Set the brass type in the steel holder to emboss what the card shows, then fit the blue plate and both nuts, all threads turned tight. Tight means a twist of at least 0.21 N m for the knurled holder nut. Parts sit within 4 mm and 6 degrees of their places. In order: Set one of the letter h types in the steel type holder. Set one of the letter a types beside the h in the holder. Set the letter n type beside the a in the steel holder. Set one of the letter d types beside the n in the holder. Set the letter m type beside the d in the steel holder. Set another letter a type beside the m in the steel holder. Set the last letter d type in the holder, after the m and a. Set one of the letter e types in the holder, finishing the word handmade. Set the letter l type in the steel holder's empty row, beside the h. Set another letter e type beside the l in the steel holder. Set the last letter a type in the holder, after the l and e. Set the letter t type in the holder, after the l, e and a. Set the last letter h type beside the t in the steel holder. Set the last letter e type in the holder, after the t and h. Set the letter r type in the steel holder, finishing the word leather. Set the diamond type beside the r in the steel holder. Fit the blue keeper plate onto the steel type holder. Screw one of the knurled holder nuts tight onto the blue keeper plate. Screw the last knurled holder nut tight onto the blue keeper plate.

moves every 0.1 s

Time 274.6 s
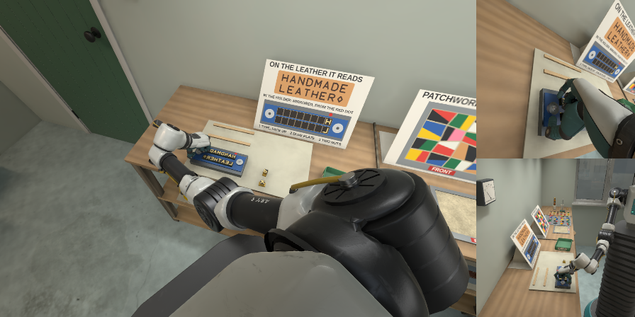C555 R458671378500600500567500574026t516519607i518578610m507543571r490541562l478540556e488610295 E462555

R512465492497497502500t499483516i498522515m500500502r500500502l500500502
R519460489496495504500t498474513i501517510r500500502
R524457487495493504500t500479506l501500501
R527458485496492502500t501489501i501505500r500499501l501500501
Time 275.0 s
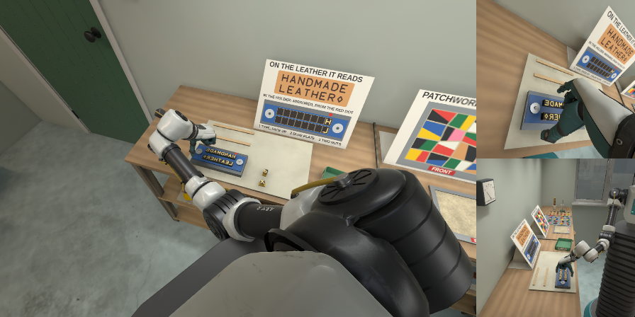C555 R464657375496600496563506577062t514495623i515602624m507543574r490541565l478540558e494616290 E462555

R526462484499492500500t501496499
R525474483502492498500l500499501
R524484484504493497500
R520493486505494496500
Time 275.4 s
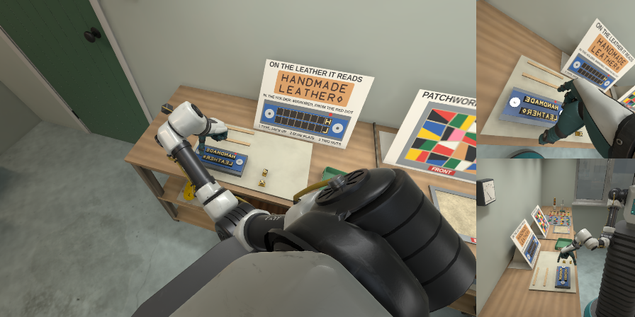C555 R475644368497600496553505585071t516488623i516605624m507543574r490540566l479539559e500621283 E462555

R514498490504496497500
R507500494502498498500
hold
hold
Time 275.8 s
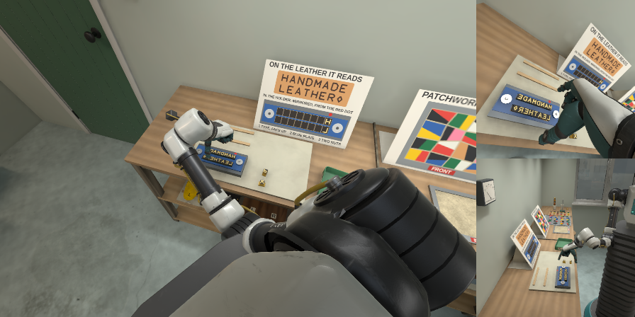C555 R479644366500600500550500587071t515488623i516605624m507543574r490540566l478539560e503623279 E462555

hold
R499499499
R499499499
R499499499
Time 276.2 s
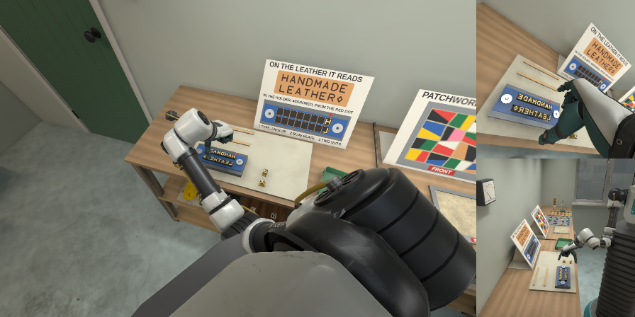C555 R479644366500600499550500587071t516488623i516605624m507543574r490540566l478539560e503623279 E462555

hold
hold
hold
hold
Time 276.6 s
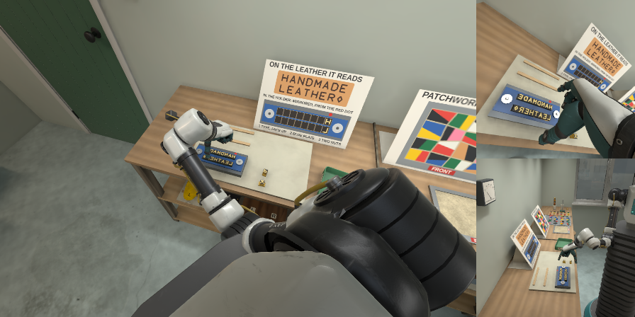C555 R479644366500600499550500587071t516488623i516605624m507543574r490540566l478539560e503623279 E462555

done
